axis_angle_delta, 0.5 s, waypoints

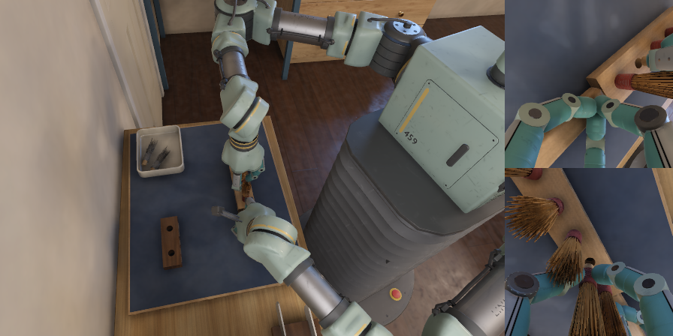R 424 -191 72, -1 0 -100, -28 96 0, 11, tips 0 -13 146, 10 6 146, -13 7 146. L 448 -104 39, -14 -57 -81, -23 -78 58, 3, tips 0 13 148, 7 3 141, -7 4 141. Base. Camera 627 188 756, -29 -48 -83, -89 45 5

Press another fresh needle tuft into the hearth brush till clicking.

right position: 0.0 -0.1 -1.2; rotation: 0.29 0.96 0.02 1.7; gripper: 0.0; thumb: 0.0 1.4 -0.8; index: -1.7 -0.9 -1.1; middle: 2.0 -1.2 -1.3
left position: -0.2 0.1 -1.3; rotation: 0.76 0.54 0.36 1.6; gripper: 0.1; thumb: 0.0 -0.5 -0.2; index: -0.1 -1.0 0.2; middle: 0.2 -1.0 0.3
base: 0.0 0.0 0.0
